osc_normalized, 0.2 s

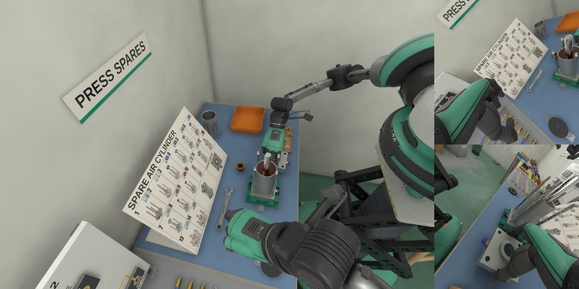R 398 -81 44, 0 0 -100, 9 100 0, 82, tips 15 -1 126, 23 96 127, 6 95 126, -10 40 59, -21 40 54. L 439 322 266, 1 0 -100, -91 42 -1, 32, tips 16 -15 108, 16 -79 108, 6 -43 74, -10 -40 66, -21 -39 59. Base. Camera 426 465 729, 25 -63 -74, -96 -26 -10

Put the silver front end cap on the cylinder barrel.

[0.000, 0.000, 0.000, 0.000, 0.000, 0.000, -0.41, 0.000, 0.000, 0.000, 0.000, 0.000, 0.000, 0.000, 0.000, 0.000, 0.000, 0.000, 0.000, -0.002, 0.007, -0.009, 0.000, 0.000, 0.000, 0.000, 0.000, 0.000, 0.34, 0.000, 0.000, 0.000, 0.000, 0.000, 0.000, 0.000, 0.000, 0.000, 0.000, 0.000, 0.000, 0.000, 0.000, 0.000, 0.000, 0.000, 0.000]
